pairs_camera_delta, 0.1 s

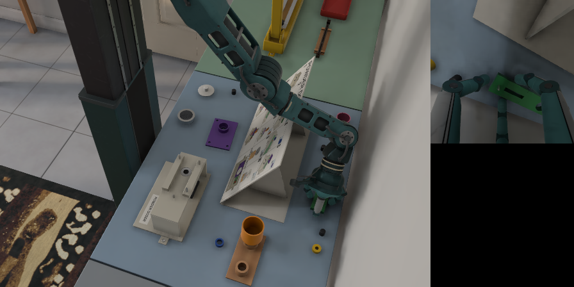R 301 171 1316, 0 62 79, 38 -73 57, 54, tips 0 -35 152, 30 17 153, -31 18 152. Base. Camera 1159, 0 -62 -78

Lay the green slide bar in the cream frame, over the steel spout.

position x=+0 y=+3 z=+2 rotation rx=-0.5 ry=+0.0 rz=+0.0 grip=-12 thumb thumb_x=+0 thumb_y=+7 thumb_z=-2 index index_x=-10 index_y=-6 index_z=-3 middle middle_x=+10 middle_y=-6 middle_z=-2 | base forward=+0 left=+0 turn_left=+0.0
